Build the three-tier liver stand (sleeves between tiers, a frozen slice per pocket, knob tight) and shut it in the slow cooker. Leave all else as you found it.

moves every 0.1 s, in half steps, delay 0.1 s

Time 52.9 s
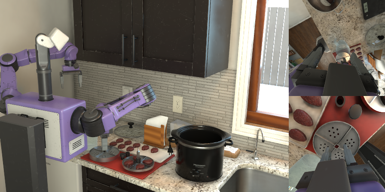C516 R443704700500600499518499402042e498612649 L391629749500600500592500538094e314588718

R500500502500500500500
hold
hold
R502512500
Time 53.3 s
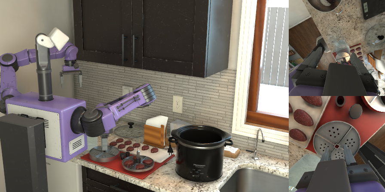C516 R443704700500600499518499402042e498612649 L391629749500600500592500538094e314588718

R502526498
R502538498500498500500e502524508
R502540500
R502530500
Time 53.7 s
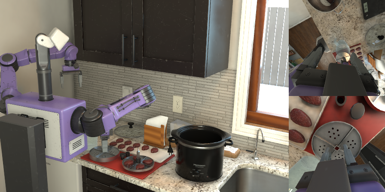C516 R443709700500600499519499402042e498615650 L391629749500600500592500538094e314588718

hold
hold
R500502500502500500483
hold
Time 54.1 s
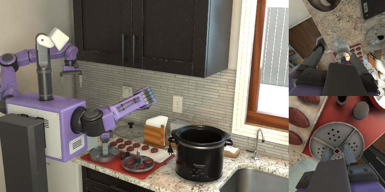C516 R443711700500600500519500402040e498616651 L391629749500600500592500538094e314588718

R500500500
hold
hold
R500500500500500500492
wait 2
R500486500
R502468498
R510434493e511466471
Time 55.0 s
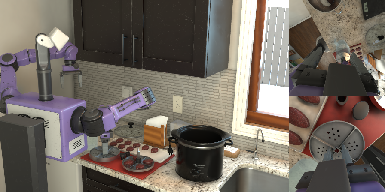C516 R443710700500600500519500402030e498615650 L391629749500600500592500538094e314588718

R519408485e519456451
R540392470e532452424
R564396453e541458400
R585414438e550474377
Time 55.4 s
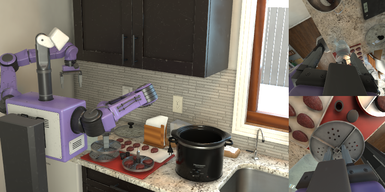C516 R447697698500600500519500402030e502608640 L391629749500600500592500538094e314587718

R602438427e551496363
R612458420e548514353
R616472416e542534348
R618478414498502500500e532550346
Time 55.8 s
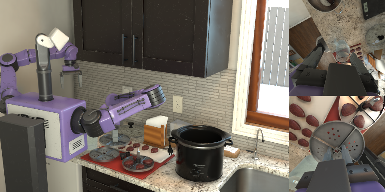C516 R463687687500600501519501402030e510609618 L391629749500600500592500538094e314588718

R618482414e520564349
R614484416
R606488422
R579502440
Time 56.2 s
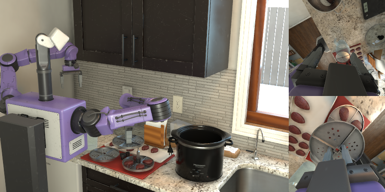C516 R481684674499600500518501402030e513619594 L391629749500600500592500538094e314588718

R552516461
R527522481
R512524491
R504520498500500498500
